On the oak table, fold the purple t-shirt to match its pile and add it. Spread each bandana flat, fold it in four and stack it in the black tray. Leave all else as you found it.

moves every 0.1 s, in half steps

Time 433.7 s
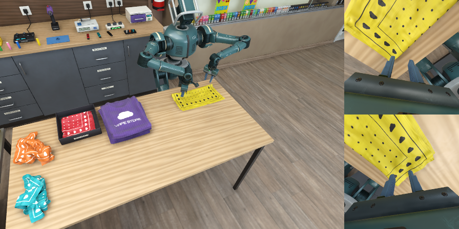C547 R540762551494599515485514402036e470686542 L593762598495600508415491552037e657691634

R530496480496518502503 L480498492498482496504
R530498480496520502500 L480498492498482496500
R531498482496520502500 L480498492496480497500
R528498485496518502500 L481498489496480497500
R524498490496518502503 L482500491496482497503
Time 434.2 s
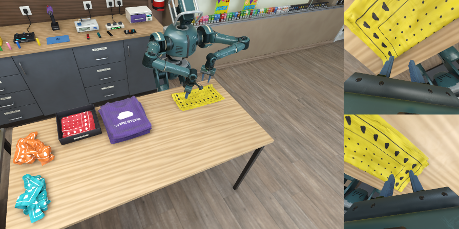C547 R548761547494599513468511406042e478685542 L587762596497600505407496536044e653690628

R523500493496520502500 L482500491497482499500
R524500494496520502500 L483500493497480499500
R525500496499518503500 L482500491497480499500
R522500500499518503503 L482502491497482499500
R521502501496518502500 L482502491497482499500e489494483
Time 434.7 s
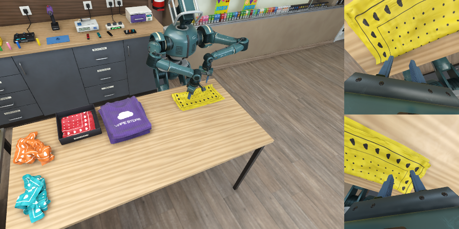C547 R554761546494599513451508413045e484685541 L582762593498600502402498518044e650690623

R523502502496520502503 L482502491495480498505e483492480
R531502504496526502500 L476504488495474498500
R539506507496532502500 L468506485495468498506
R545510508496534502500e546496506 L464508483493466499500
R546510510496532502505 L466510482493466499500
